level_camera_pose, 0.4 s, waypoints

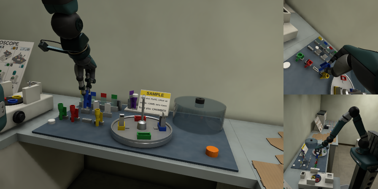R -178 180 676, 1 100 1, 27 -2 96, 5, tips 15 33 124, 15 61 126, 7 45 64. Base. Camera 313, 2 26 97, 100 -7 0
R455545419501600501527498596005t500500500i500500500m500500500 B500500500

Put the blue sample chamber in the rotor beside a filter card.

R468526414492599512554494584000t500507498i501493498
